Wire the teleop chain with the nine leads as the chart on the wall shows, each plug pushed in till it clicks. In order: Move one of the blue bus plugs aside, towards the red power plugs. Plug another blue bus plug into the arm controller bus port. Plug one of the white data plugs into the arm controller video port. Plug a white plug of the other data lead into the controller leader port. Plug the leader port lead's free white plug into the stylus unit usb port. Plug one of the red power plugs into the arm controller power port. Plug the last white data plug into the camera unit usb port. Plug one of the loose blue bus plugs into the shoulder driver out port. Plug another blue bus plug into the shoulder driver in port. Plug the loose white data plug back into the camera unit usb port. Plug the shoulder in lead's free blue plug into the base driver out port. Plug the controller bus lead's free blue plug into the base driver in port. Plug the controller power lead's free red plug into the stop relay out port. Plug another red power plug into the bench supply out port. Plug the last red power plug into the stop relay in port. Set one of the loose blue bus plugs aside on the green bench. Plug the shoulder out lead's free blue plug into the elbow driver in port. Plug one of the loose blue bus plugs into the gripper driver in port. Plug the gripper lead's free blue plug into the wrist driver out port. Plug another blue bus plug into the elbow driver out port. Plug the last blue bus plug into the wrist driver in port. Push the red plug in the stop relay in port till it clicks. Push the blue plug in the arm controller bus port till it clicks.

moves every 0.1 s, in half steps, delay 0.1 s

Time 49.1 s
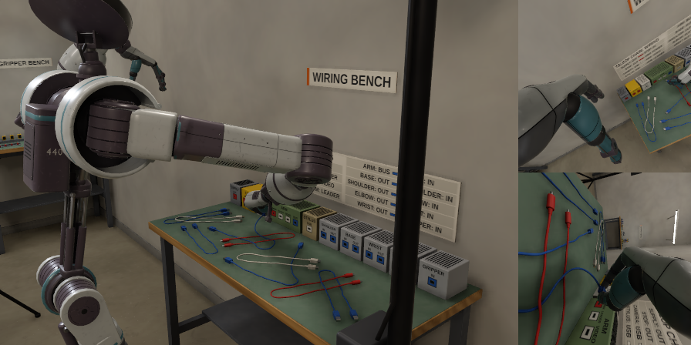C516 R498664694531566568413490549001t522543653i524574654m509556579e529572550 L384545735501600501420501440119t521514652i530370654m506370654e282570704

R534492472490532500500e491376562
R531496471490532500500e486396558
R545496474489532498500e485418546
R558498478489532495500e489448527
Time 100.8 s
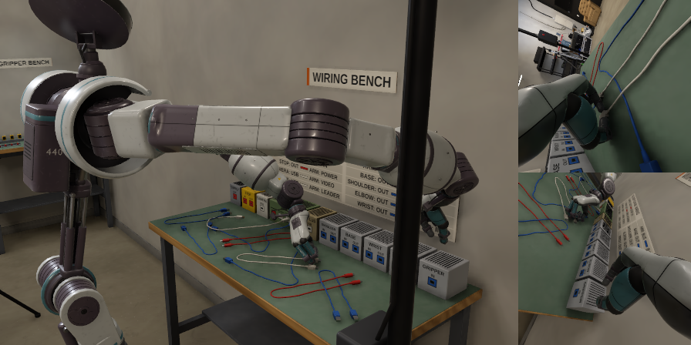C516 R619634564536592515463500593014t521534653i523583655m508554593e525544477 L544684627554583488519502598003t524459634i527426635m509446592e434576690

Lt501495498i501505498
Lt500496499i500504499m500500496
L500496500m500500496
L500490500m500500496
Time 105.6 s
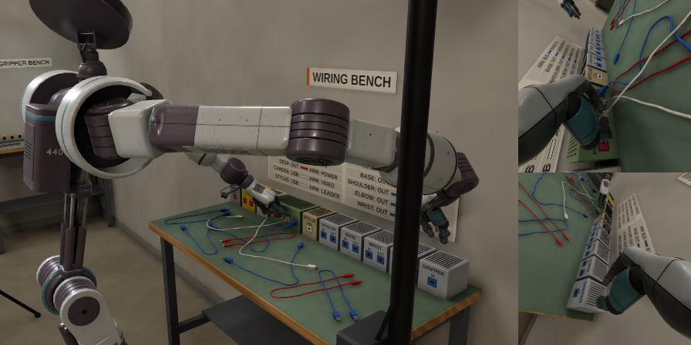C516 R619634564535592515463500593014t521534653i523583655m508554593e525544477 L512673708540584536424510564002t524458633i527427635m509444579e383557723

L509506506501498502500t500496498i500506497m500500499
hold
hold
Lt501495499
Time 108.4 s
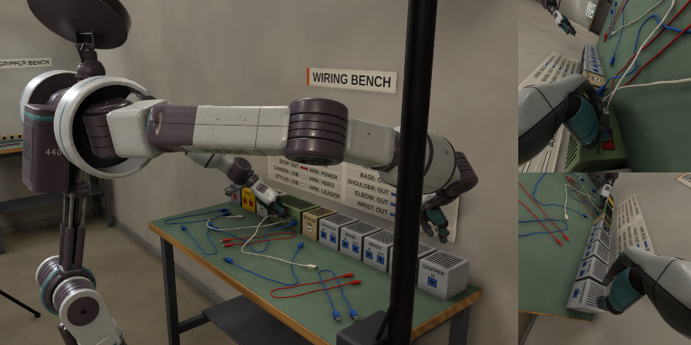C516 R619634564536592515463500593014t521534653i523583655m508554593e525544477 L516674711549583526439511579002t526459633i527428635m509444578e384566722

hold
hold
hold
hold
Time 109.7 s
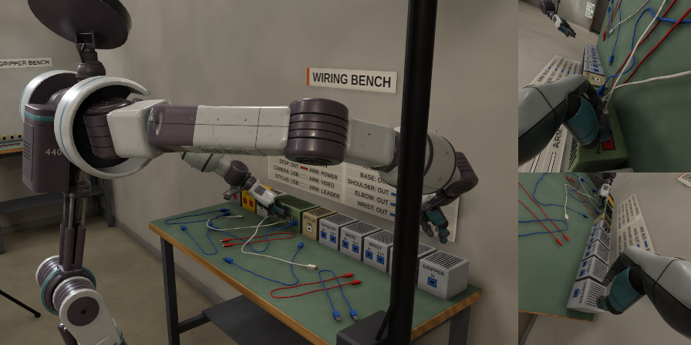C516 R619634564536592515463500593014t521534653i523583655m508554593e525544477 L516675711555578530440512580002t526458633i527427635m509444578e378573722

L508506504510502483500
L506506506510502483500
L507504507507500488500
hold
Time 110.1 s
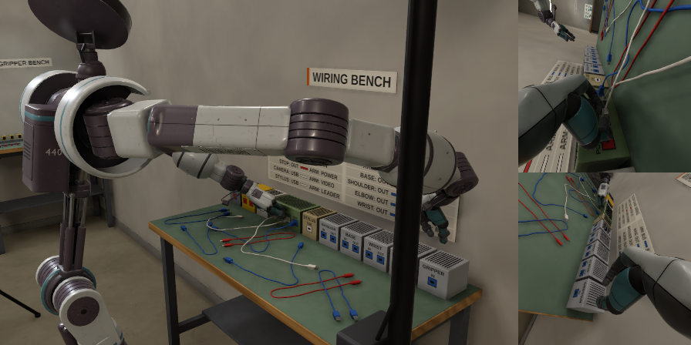C516 R619634564536592515463500593014t521534653i523583655m508554593e525544477 L516675711563569535443512581002t526458633i527427635m509444578e371582722

hold
L509502506502500499500
L509504506504500495500
L509504506506502491500
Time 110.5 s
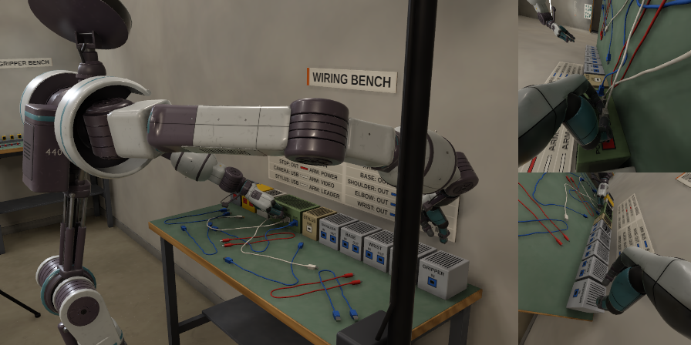C516 R619634564536592515463500593014t521534653i523583655m508554593e525544477 L516675711565567536443512581002t526458633i527427635m509444578e369585721

L509504506508502487500
L510506508508502487500
L511504509508500490500
L512504511
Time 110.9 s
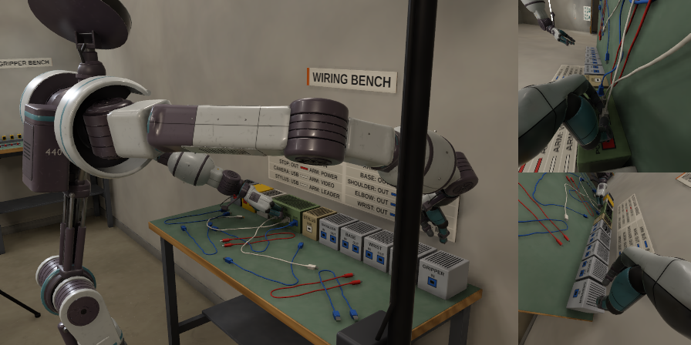C516 R619634564536592515463500593014t521534653i523583655m508554593e525544477 L516675711570561538445512583002t526459633i527428635m509444578e364593719

L515504512
hold
L516504513
hold
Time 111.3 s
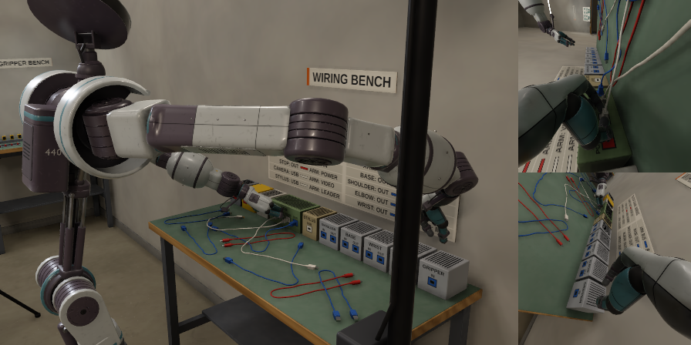C516 R619634564536592515463500593014t521534653i523583655m508554593e525544477 L516675711571559539445511583002t526459633i527427635m509444578e363595718

hold
hold
L516502513
hold
L517502515
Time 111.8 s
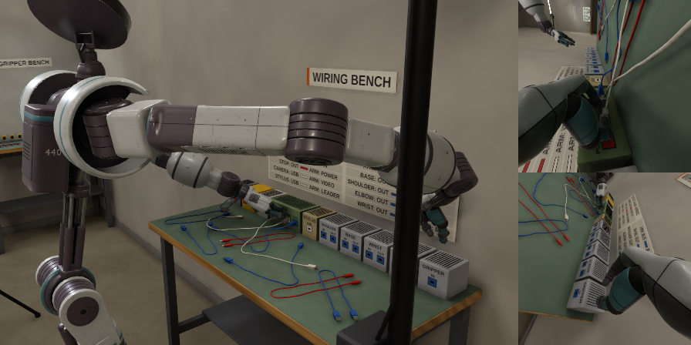C516 R619634564536592515463500593014t521534653i523583655m508554593e525544477 L517675711571559539445511583002t526459633i527427635m509444578e363595718

L518502517
L520502515
L517502515
hold
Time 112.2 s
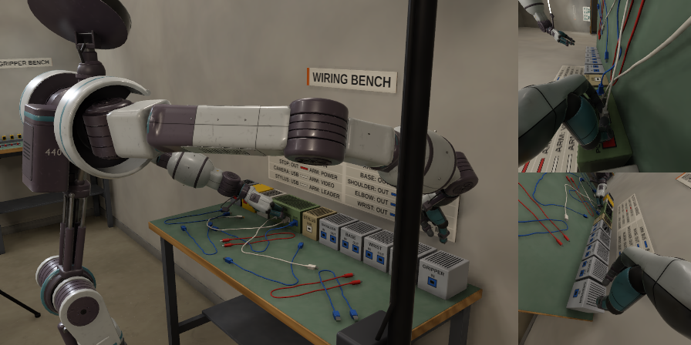C516 R619634564536592515463500593014t521534653i523583655m508554593e525544477 L517675712571559539445511583002t527459633i527427635m509444578e364595718

hold
L511502509
L503502505
L498502501
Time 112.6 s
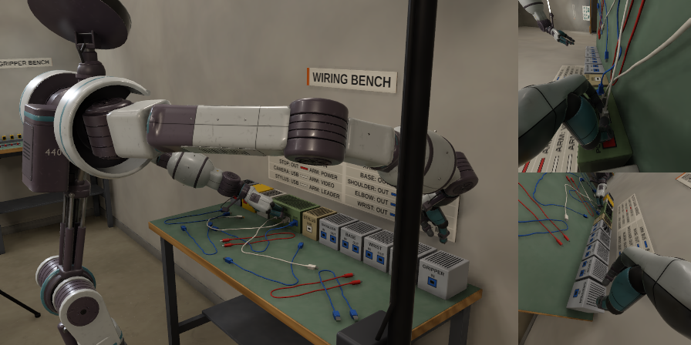C516 R619634564536592515463500593014t521534653i523583655m508554593e525544477 L517675712571559540445511582002t527458633i527428635m509444578e364595718

L496502498
L496502498
hold
hold
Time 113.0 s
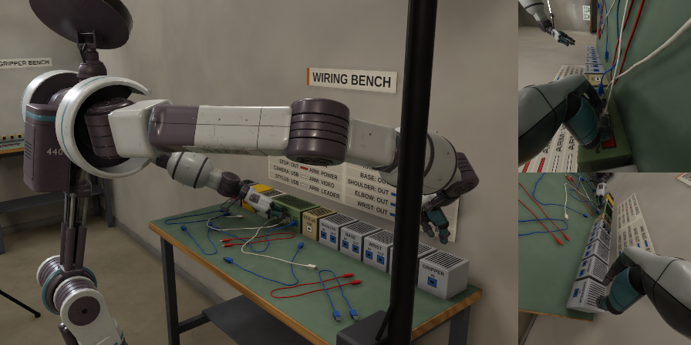C516 R619634564535592515463500593014t521534653i523583655m508554593e525544477 L517675712571558540444511582002t526458634i527427636m509444578e363595718

Lt501488494i502512494
Lt501500500i500501500
Lt500501500i500499500
hold
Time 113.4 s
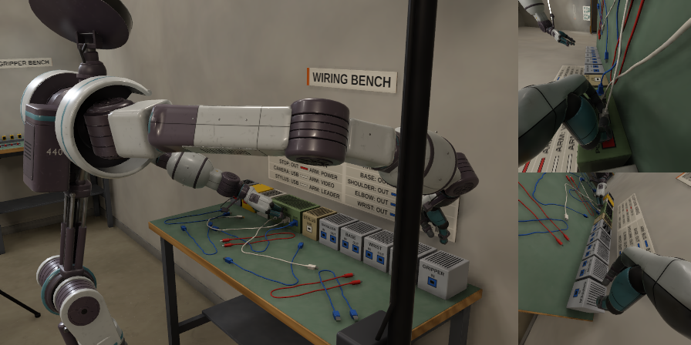C516 R619634564535592515463500593014t521534653i523583655m508554593e525544477 L517675712571558539445511582003t525459634i527427636m509444578e363596718

Lt500501500i500499500
Lt501501500i500499500
Lt501505499i500495499m500500501
Lt500508500i499490499m500501507
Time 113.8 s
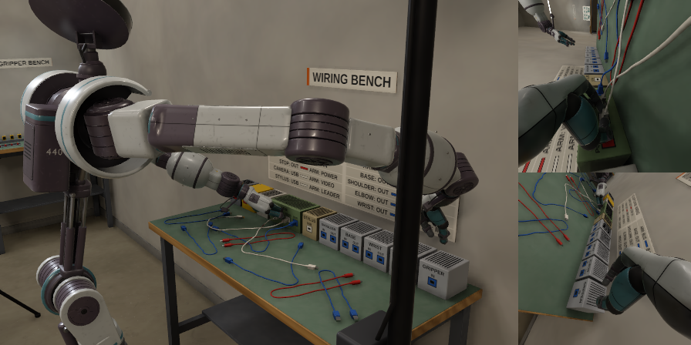C516 R619634564535592515463500593014t521534653i523583655m508554593e525544477 L516675712571558540445511582005t526460634i526425636m509444578e363595718

Lt499506500i499489499
Lt499502500i499492500m500500507
Li499495500m500500507
Li500498500m500500507
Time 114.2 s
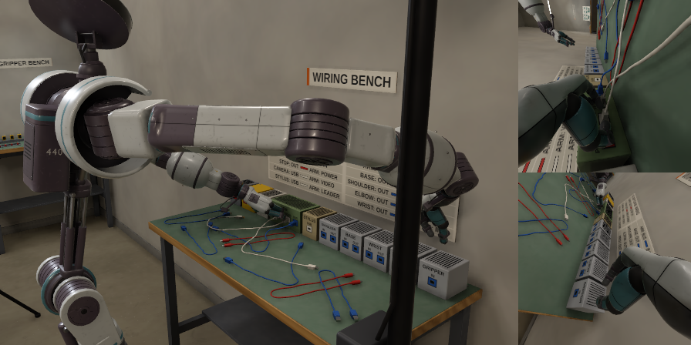C516 R619634564536592515463500593014t521534653i523583655m508554593e525544477 L516675712571558539445511583016t525466633i525414635m509445586e363596718

Lt499500500
Li500501501m499500503
L494494494
L480480485i500502501m500500501
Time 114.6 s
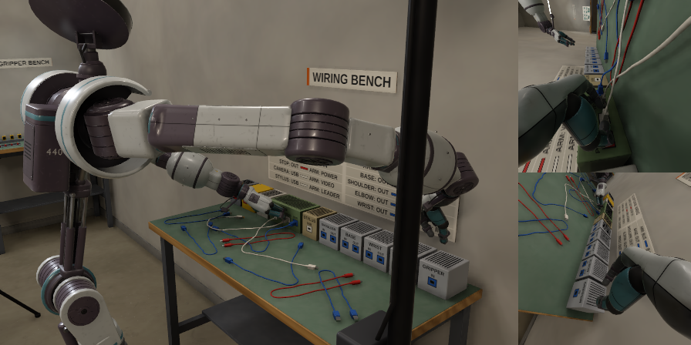C516 R619634564536592515463500593014t521534653i523583655m508554593e525544477 L516675712571558539445511583016t524466633i525414635m508445592e363595718

L470466474498502501500i500502500
L464460461498504501500i500503500
L475462445498510504500
L494472424497520507500
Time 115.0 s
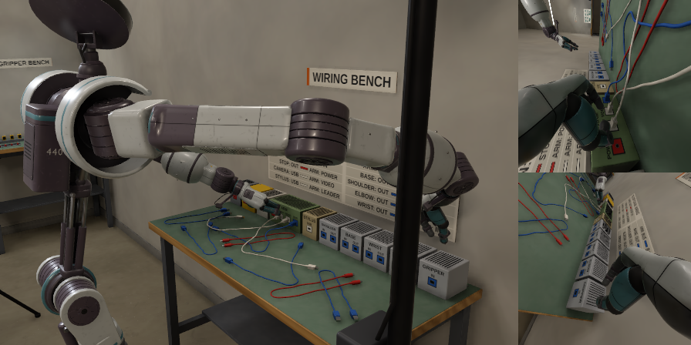C516 R619634564536592515463500593014t521534653i523583655m508554593e525544477 L510669705571559538446511583015t524466633i525417635m509445593e358589721

L520476404497530509500
L536484386496538515500
L546484375497544517500
L549486373500544517500e622446485
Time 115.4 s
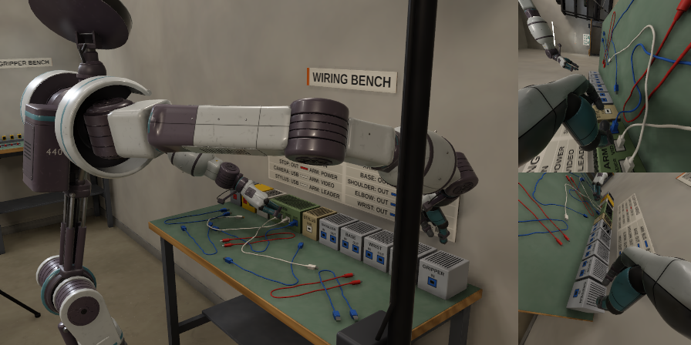C516 R619634564536592515463500593014t521534653i523583655m508554593e525544477 L515664684573564521465510593014t524466633i526417635m509445593e368578723

L546492372500544517500e625458474
L546496372500544517500
L548498371501546516500
L550504370504546517500
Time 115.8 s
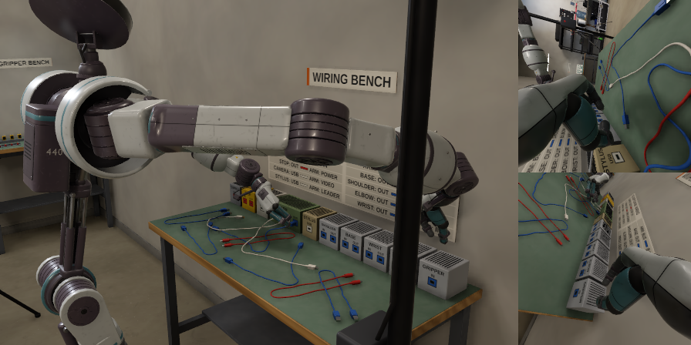C516 R619634564536592515463500593014t521534653i523583655m508554593e525544477 L524663657569572499494508599014t524466633i526417635m509445593e392569719

L548508371507544517500
L549506373507542514500
L543508382508540512500
L537508398507534510500
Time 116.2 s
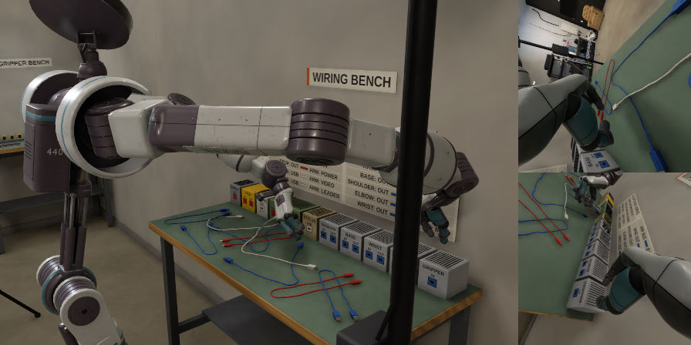C516 R619634564536592515463500593014t521534653i523583655m508554593e525544477 L534665630558579482524504597014t524466633i526417635m509445593e419566705

L528506423506526508500
L520504448506518506500
L511504471504510502500
hold
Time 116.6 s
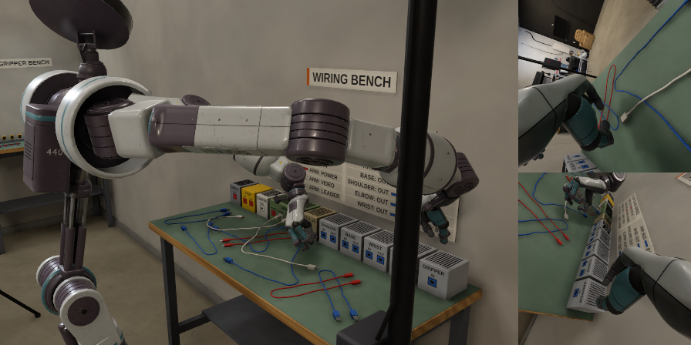C516 R619634564535592515463500593014t521534653i523583655m508554593e525544477 L539666616551583476540502591014t524466633i526417635m509445593e435566692

hold
L498500501
hold
L502510499
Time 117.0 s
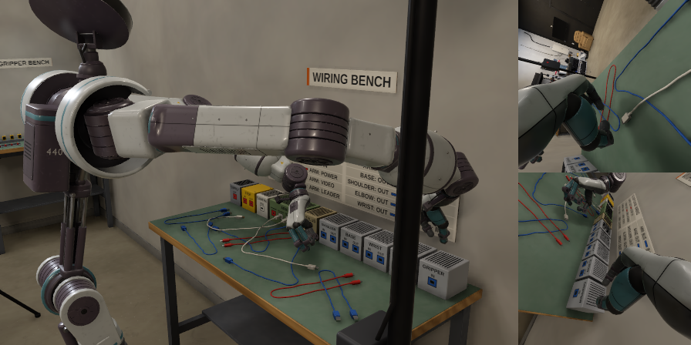C516 R619634564536592515463500593014t521534653i523583655m508554593e525544477 L539666615550583476541502591014t524466633i526417635m509445593e436566690

L503528498500496500500
L502544496500494500500
L503548498500494500500
L502544499
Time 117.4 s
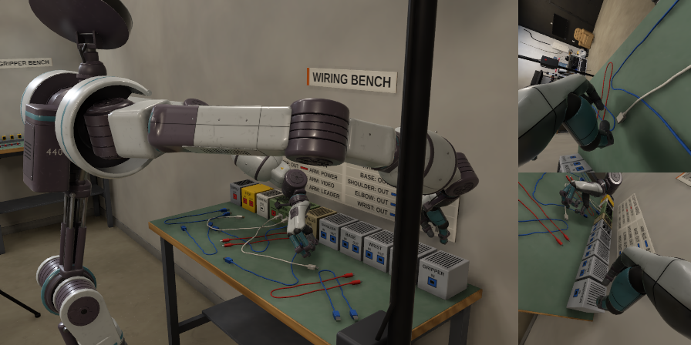C516 R619634564535592515463500593014t521534653i523583655m508554593e525544477 L539673614551583477539502592014t524466633i526417635m509445593e437569689

L500536500
L499526498
hold
L500502500
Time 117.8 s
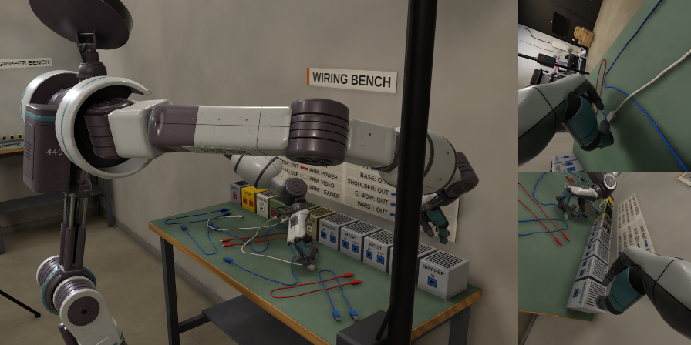C516 R619634564536592515463500593014t521534653i523583655m508554593e525544477 L540679614551583477538502593014t524466633i526417635m509445593e437575687

hold
hold
L500504500t500498500i500503500
L500512500500498500500t500500499i500502499
L500516500t500498499i500503499m500500498
